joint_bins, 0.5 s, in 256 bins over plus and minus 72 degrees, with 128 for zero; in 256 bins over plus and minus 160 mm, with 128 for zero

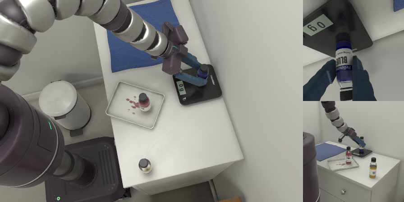R joints -10 23 -13 22 77 -10 -24, 738 112 77, 68 -26 -69, 35 93 0, 39. Torso joints 442. Camera 500 -338 1041, 2 37 -93, 97 -22 -7

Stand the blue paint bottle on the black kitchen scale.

128 128 128 128 128 128 128 136 128
